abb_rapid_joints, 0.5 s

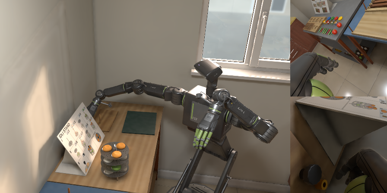R joints 87 85 -118 37 162 -49 -119, 380 -782 59, 26 -42 -87, 84 54 -1, 16, tips 15 25 124, 15 68 126, 6 43 74, -10 40 66, -21 39 60. L joints 114 41 -69 91 80 -103 47, 502 202 423, 0 0 -100, -100 0 0, 96, tips 15 12 123, 21 -106 124, 4 -106 125, -13 -107 122, -28 -104 102. Torso joints 396. Base. Camera 1535 669 1194, -70 -55 -45, -63 78 3
T_ROB_R: MoveAbsJ [86.6,84.5,-117.5,36.9,162.2,-49.3,-118.8], vmax, fine, tool0;
T_ROB_R: g_MoveTo 16.5;
T_ROB_R: Set_thumb [14.9,24.5,124.4];
T_ROB_R: Set_index [15.2,68.5,125.7];
T_ROB_R: Set_middle [6.3,43.5,74.4];
T_ROB_R: Set_ring [-9.6,40.4,65.8];
T_ROB_R: Set_little [-21.4,38.9,59.5];
T_ROB_L: MoveAbsJ [114.1,41.4,-68.6,91.2,80.5,-102.9,47.1], vmax, fine, tool0;
T_ROB_L: g_MoveTo 96.0;
T_ROB_L: Set_thumb [15.1,12.0,123.1];
T_ROB_L: Set_index [21.1,-105.7,124.2];
T_ROB_L: Set_middle [4.0,-106.2,125.3];
T_ROB_L: Set_ring [-12.5,-106.9,121.5];
T_ROB_L: Set_little [-28.1,-104.4,102.2];
Set_torso [396.1];
Set_base [0.0,0.0,0.0];

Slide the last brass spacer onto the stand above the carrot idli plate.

T_ROB_R: MoveAbsJ [67.8,83.4,-100.7,35.5,164.8,-48.4,-121.6], vmax, fine, tool0;
T_ROB_R: g_MoveTo 14.0;
T_ROB_R: Set_thumb [14.9,26.5,124.4];
T_ROB_R: Set_index [15.2,67.5,125.7];
T_ROB_R: Set_middle [5.5,43.6,74.2];
T_ROB_R: Set_ring [-9.6,40.4,65.4];
T_ROB_R: Set_little [-20.7,38.9,58.8];
Set_base [0.1,0.0,0.0];
